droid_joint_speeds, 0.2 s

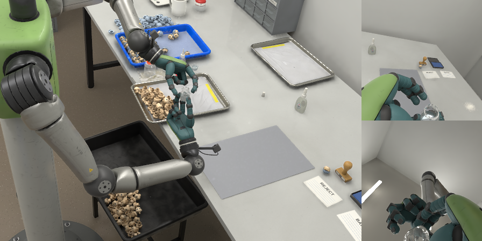R joints 26 13 -25 62 152 -92 87, 519 -70 294, 1 22 98, -27 94 -21, 24, tips 15 26 125, 24 65 126, 6 65 126, -10 43 56, -22 42 51. L joints 81 37 -94 121 23 -50 140, 519 -53 316, 13 -82 -56, -98 -18 4, 52, tips 15 -14 124, 24 -80 126, 6 -80 125, -10 -40 66, -21 -39 60. Camera 161 -1213 1233, 22 72 -65, 97 -22 8

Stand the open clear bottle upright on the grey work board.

[0.00, 0.00, 0.00, 0.00, 0.00, 0.00, 0.00, 0.91, 0.000, 0.000, 0.000, 0.000, 0.000, 0.000, 0.000, 0.000, 0.000, 0.000, 0.000, 0.000, 0.000, 0.000, 0.000, -0.04, -0.15, -0.07, -0.10, -0.13, -0.02, 0.11, 0.46, 0.000, 0.000, 0.000, 0.000, 0.000, 0.000, 0.000, 0.000, 0.000, 0.000, 0.000, 0.000, 0.000, 0.000, 0.000]
